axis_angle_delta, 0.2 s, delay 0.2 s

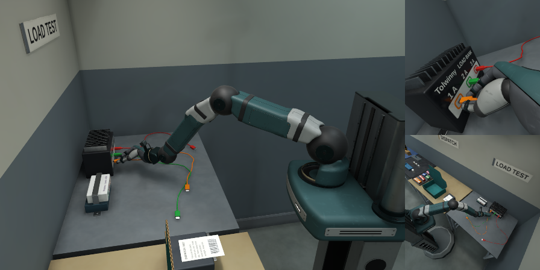R 784 -330 55, 91 20 -37, 20 -98 -2, 1, tips 15 35 125, 16 57 126, 7 45 66. Base. Camera 425 793 705, 0 -90 -43, -100 0 0

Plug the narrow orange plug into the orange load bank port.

position: 0.5 0.1 0.0; rotation: 0.98 -0.04 -0.22 4.9; gripper: 0.0; thumb: 0.2 2.1 -0.8; index: 0.4 -2.2 -1.0; middle: 0.0 0.0 -0.3
base: 0.0 0.0 0.0
